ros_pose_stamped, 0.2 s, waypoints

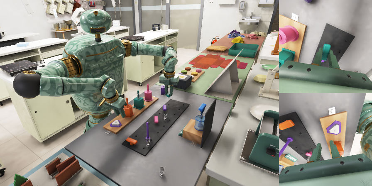R 370 -160 99, 1 34 -94, -100 2 0, 28. L 476 180 92, 1 0 -100, 99 15 1, 20. Base. Camera 917 -719 616, -53 71 -46, 82 58 -5
right_pose: {position: {x: 0.3698, y: -0.1602, z: 0.0988}, orientation: {x: -0.690, y: 0.703, z: 0.121, w: 0.124}}
right_gripper: {position: 0.0283}
left_pose: {position: {x: 0.4759, y: 0.1799, z: 0.0921}, orientation: {x: 0.650, y: 0.760, z: 0.002, w: 0.005}}
left_gripper: {position: 0.0197}
base: {forward: 0.0000, left: 0.0000, turn_left: 0.000}

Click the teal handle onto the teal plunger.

right_pose: {position: {x: 0.4154, y: -0.1582, z: 0.1260}, orientation: {x: -0.691, y: 0.712, z: 0.088, w: 0.089}}
left_pose: {position: {x: 0.4432, y: 0.1514, z: 0.1260}, orientation: {x: 0.666, y: 0.746, z: -0.001, w: -0.001}}
left_gripper: {position: 0.0004}
base: {forward: 0.0000, left: -0.0001, turn_left: 0.000}
